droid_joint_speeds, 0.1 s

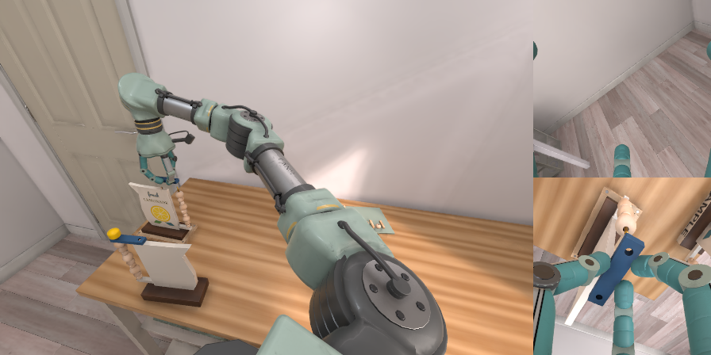R joints 101 37 -85 60 140 -132 -39, 606 -326 1037, 0 0 -100, -38 93 0, 20, tips 0 -20 147, 14 9 145, -14 10 145. L joints 3 71 63 133 -137 106 -95, 379 488 1233, 97 4 -25, 6 -100 4, 142, tips 0 82 147, 71 -41 147, -71 -41 147. Torso joints 316. Base. Head -56 33. Camera 75 -72 1372, 47 -70 -54, -83 -56 0

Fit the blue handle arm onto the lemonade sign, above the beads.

[0.00, 0.00, 0.00, -0.01, 0.00, 0.00, -0.01, 0.97, 0.000, 0.000, 0.000, 0.000, 0.000, 0.000, 0.000, 0.000, 0.000, 0.00, 0.00, -0.01, 0.00, 0.00, -0.01, 0.00, 0.00, 0.000, 0.000, 0.000, 0.000, 0.000, 0.000, 0.000, 0.000, 0.000, 0.000, 0.000, 0.000, 0.00, 0.00, 0.00]
